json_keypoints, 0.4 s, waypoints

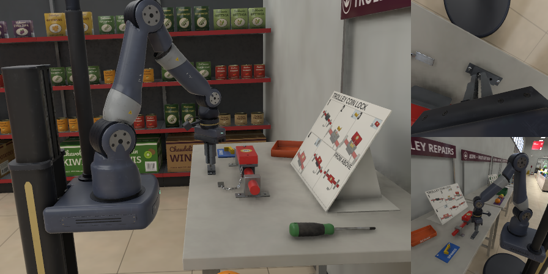R 351 189 42, 0 1 -100, -68 73 0, 9. Base. Camera 317 -1100 432, 1 97 -23, 100 -2 -4
{"arm": {"points": [350.7, 188.4, 162.1, 360.8, 178.4, 42.1, 340.8, 200.0, 42.2]}, "base": [0.0, 0.0, 0.000]}

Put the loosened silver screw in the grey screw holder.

{"arm": {"points": [352.9, 186.8, 153.8, 359.7, 180.3, 33.7, 346.1, 195.0, 33.8]}, "base": [0.0, 0.1, 0.000]}
